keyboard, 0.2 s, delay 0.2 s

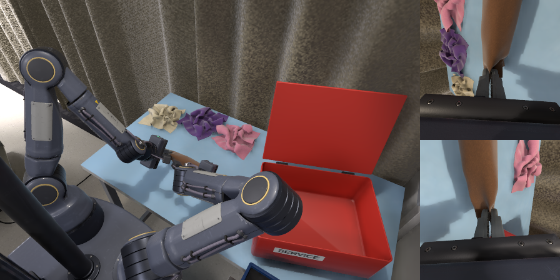R 16 775 568, 37 72 58, 38 -69 61, 4. L -162 776 682, 37 73 58, -40 68 -61, 3. Base. Camera 868, 0 72 70, 100 0 0

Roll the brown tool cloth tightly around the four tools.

R> d7 r8 w11 i2 l1 x2 L> d7 r7 w12 i2 l1 x2
